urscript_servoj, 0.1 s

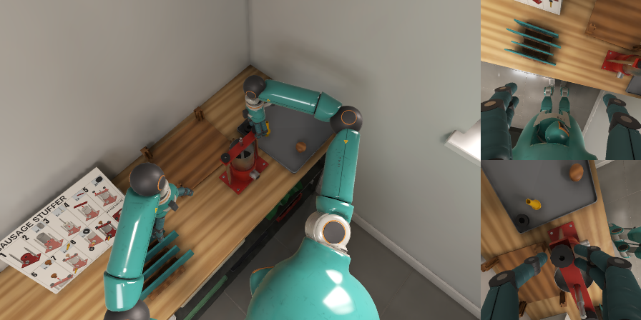R joints 127 99 -104 89 -71 92 42, 455 -484 1051, 0 0 -100, -87 49 0, 40, tips 0 -29 146, 12 28 146, -12 28 147. L joints 137 33 -67 67 -64 112 -17, 439 -30 1226, 0 0 -100, 0 -100 0, 126, tips 0 75 145, 12 -74 147, -12 -74 147. Torso joints 442. Base. Camera 90 81 2076, 29 -36 -88, -84 -54 -6
servoj([2.2192, 1.7333, -1.8201, 1.5513, -1.2416, 1.6101, 0.7394]) # right
rq_move(174) # right
set_thumb([0.000, -0.029, 0.146]) # right
set_index([0.012, 0.028, 0.146]) # right
set_middle([-0.012, 0.028, 0.147]) # right
servoj([2.3888, 0.5755, -1.1638, 1.1759, -1.1241, 1.9615, -0.2985]) # left
rq_move(0) # left
set_thumb([0.000, 0.075, 0.145]) # left
set_index([0.012, -0.074, 0.147]) # left
set_middle([-0.012, -0.074, 0.147]) # left
set_torso([0.442])
set_base([0.000, 0.000, 0.0000])

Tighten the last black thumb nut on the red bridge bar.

servoj([2.2070, 1.7366, -1.8022, 1.5552, -1.2423, 1.6074, 0.2537]) # right
rq_move(173) # right
set_thumb([0.000, -0.030, 0.146]) # right
set_middle([-0.012, 0.027, 0.147]) # right
servoj([2.3906, 0.5751, -1.1634, 1.1745, -1.1240, 1.9627, -0.2983]) # left
